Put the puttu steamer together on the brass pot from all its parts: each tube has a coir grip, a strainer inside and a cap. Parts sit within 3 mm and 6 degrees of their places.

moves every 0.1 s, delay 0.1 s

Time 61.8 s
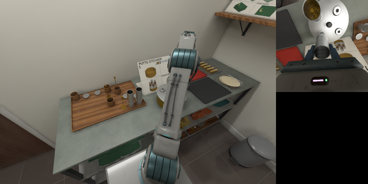C544 R576618425499600501404500473048e543553343 E477544

R500513499
R500513500
R500514500
R500512500
R500507499
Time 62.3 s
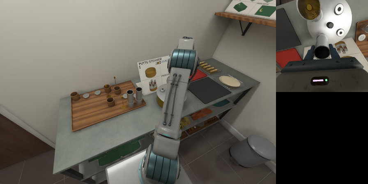C544 R576625425499600501404500473048e543554344 E477544

R500503500
hold
hold
hold
R500500500500500500518
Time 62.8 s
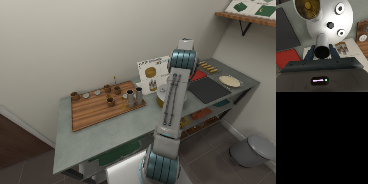C544 R576627425499600500404499473048e543554344 E477544

hold
hold
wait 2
R500494500
R500486500
R499471500
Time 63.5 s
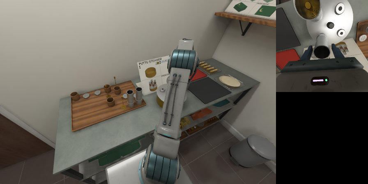C544 R576625425499600500404499473066e543554344 E477544

R497461499500501500500
R486457495500504500500
R473464490500507500500
R459482486500511500500
R451501483500513500503
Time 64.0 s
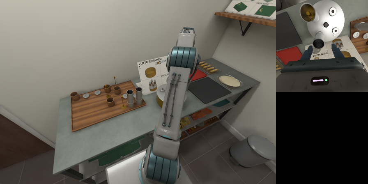C544 R571609424499600501402500478066e540549340 E477544

R446513482500515500500
R445515481500515500504
R446516481500515500500
R447516482499514501500
R447516482500514501500
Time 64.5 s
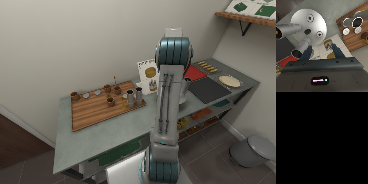C544 R545613415500600501400500503070e526538329 E477544

R446516482500515500500
R446515482500515500500
R447516483500514500500
R449518483500514501500
R453520483500513501500
